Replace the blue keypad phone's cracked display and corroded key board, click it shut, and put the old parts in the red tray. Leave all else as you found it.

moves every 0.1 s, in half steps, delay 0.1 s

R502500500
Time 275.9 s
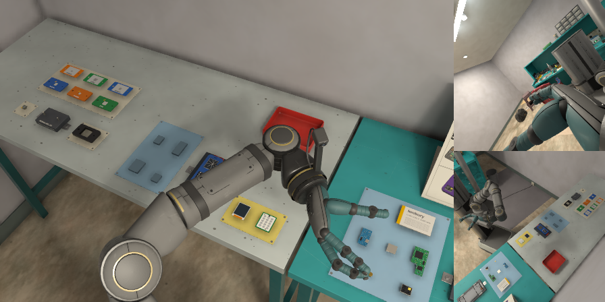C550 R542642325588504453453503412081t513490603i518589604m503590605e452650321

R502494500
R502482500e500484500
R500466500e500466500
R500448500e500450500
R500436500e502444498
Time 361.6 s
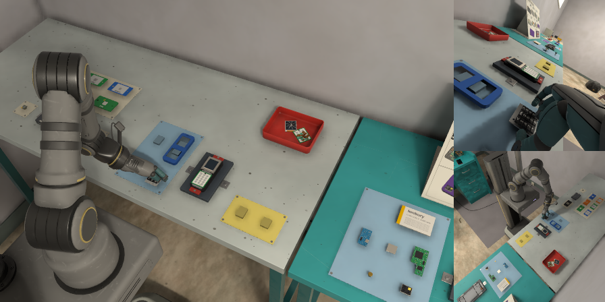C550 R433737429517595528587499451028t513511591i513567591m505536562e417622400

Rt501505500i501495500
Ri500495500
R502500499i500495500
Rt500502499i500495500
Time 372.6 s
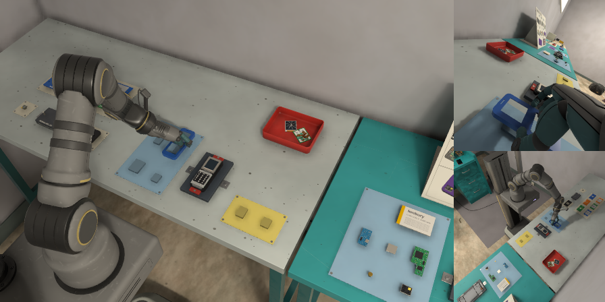C550 R451729451519594529587498450027t513513591i513566591m505538553e424623399

R576464409497502499500
R574484410497504499500
R567502418
R551520436
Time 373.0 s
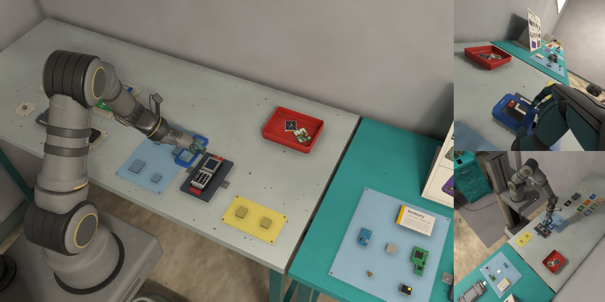C550 R463723436520594528586497449027t513513591i513566591m505538553e427616390

R536532455499502498500
R519534475
R509528489
R503518497
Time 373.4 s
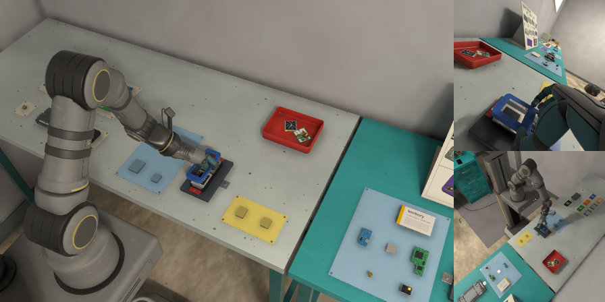C550 R469728429521594527585496448027t513513591i513566591m505538553e429617392

R502508499
hold
hold
R503510503500498500500
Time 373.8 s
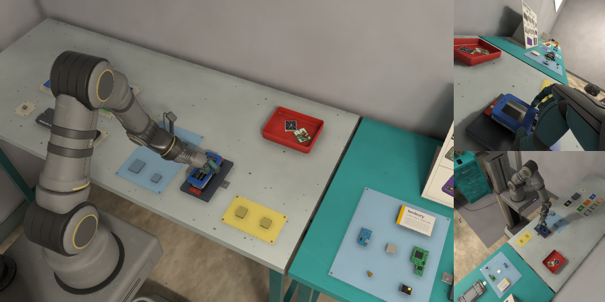C550 R469730429521594527585496448027t513513591i513566591m505538553e429618392

R506522505501496497500
R506526505
R503524503
R501518502
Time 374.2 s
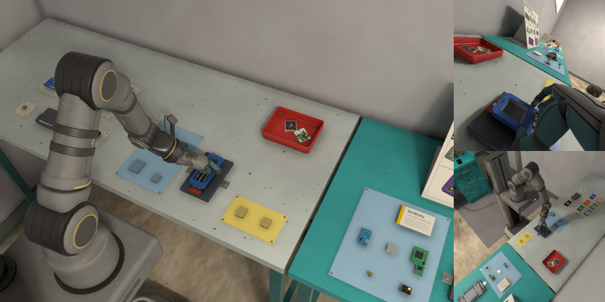C550 R470734429522594528586495450027t513513591i513566591m505538553e430621395

R500516500
R502518499
R502522499
R502526499
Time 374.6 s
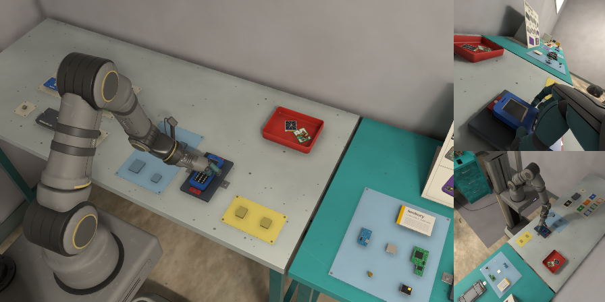C550 R470735429522593528586495450027t515512590i514567590m505538553e430622396

R502526499501498502500
R501524502
R501520502
R501508502
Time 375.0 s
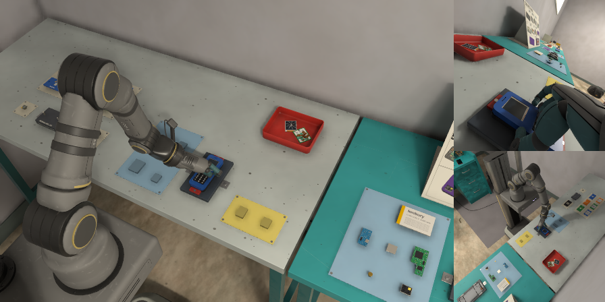C550 R470736429523593529587494450028t515512591i514566588m505538553e430623397

R501496502
R501492502
R501490502
hold
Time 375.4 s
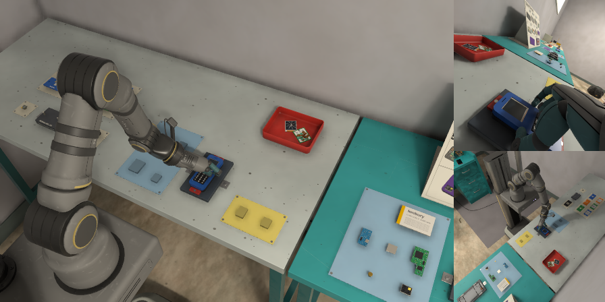C550 R470734429522593528587495450027t514512591i513566591m505538553e430621396

R503494501
hold
hold
hold
R502498499t500504499i500496499
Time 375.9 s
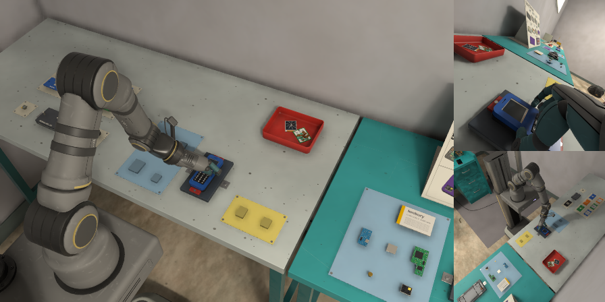C550 R470734429521593529587496450027t513512591i513566591m505538553e430621395

R502500499t501500500i500501500
Rt500499500
Rt499498500i500502500
Rt499497501i500503500
Rt500496501i500503501
Rt500495504i499505504m500499504
R500500500t500496503i500504504m500500505
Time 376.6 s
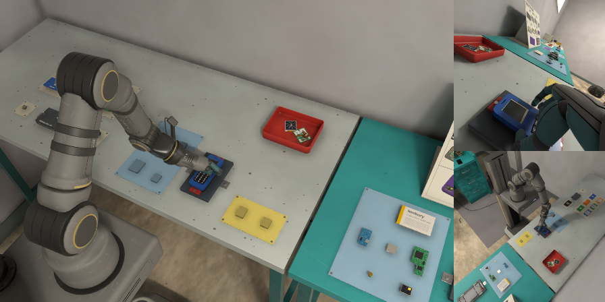C550 R470734429521593529587496450033t513509592i513570592m505538553e430621395

Rm500500505
R500498500m500500505
R500484500m500500504
R499466498m500499504
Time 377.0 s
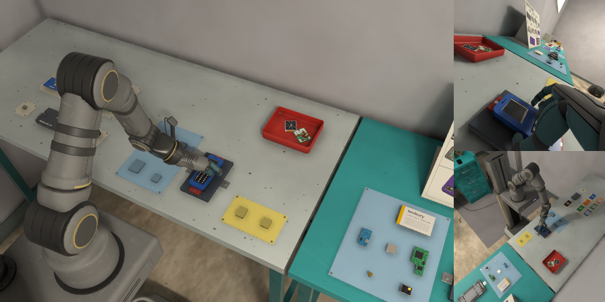C550 R470734429521593529587496450037t513505595i513573596m505537559e430621395

R498434494
R496408489t500498503i500503504m500500501
R492390482t500494507i500508509
R488390474t500488509i500510509
